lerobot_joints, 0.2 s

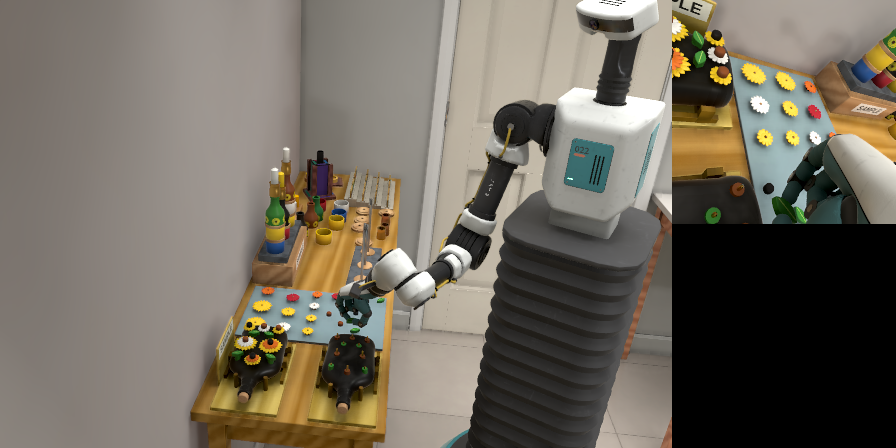R joints 6 10 94 -27 -106 95, 365 -398 91, 0 0 -100, -22 -97 0, 2, tips 18 35 106, 18 59 107, 6 45 63, -10 42 56, -22 42 51. Torso joints 426. Base. Camera 1440 233 977, -75 -48 -45, -55 83 4
{"j1.pos": 6.2, "j2.pos": 10.3, "j3.pos": 93.6, "j4.pos": -27.0, "j5.pos": -105.7, "j6.pos": 95.2, "grip.pos": 3, "thumb_x.pos": 17.8, "thumb_y.pos": 34.6, "thumb_z.pos": 105.7, "index_x.pos": 18.2, "index_y.pos": 59.5, "index_z.pos": 107.4, "middle_x.pos": 6.5, "middle_y.pos": 44.6, "middle_z.pos": 62.9, "ring_x.pos": -10.0, "ring_y.pos": 41.7, "ring_z.pos": 56.2, "little_x.pos": -21.9, "little_y.pos": 41.7, "little_z.pos": 50.8, "t1.pos": 425.7, "forward.pos": 0.0, "left.pos": 0.0, "turn_left.pos": 0.0}

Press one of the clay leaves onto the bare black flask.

{"j1.pos": 18.1, "j2.pos": 6.9, "j3.pos": 79.9, "j4.pos": -30.2, "j5.pos": -107.0, "j6.pos": 99.6, "grip.pos": 0, "thumb_x.pos": 18.3, "thumb_y.pos": 38.2, "thumb_z.pos": 104.1, "index_x.pos": 18.5, "index_y.pos": 55.7, "index_z.pos": 105.9, "middle_x.pos": 6.5, "middle_y.pos": 44.1, "middle_z.pos": 63.5, "ring_x.pos": -10.1, "ring_y.pos": 42.7, "ring_z.pos": 55.7, "little_x.pos": -21.4, "little_y.pos": 41.3, "little_z.pos": 51.0, "t1.pos": 425.7, "forward.pos": 0.1, "left.pos": 0.1, "turn_left.pos": 0.0}
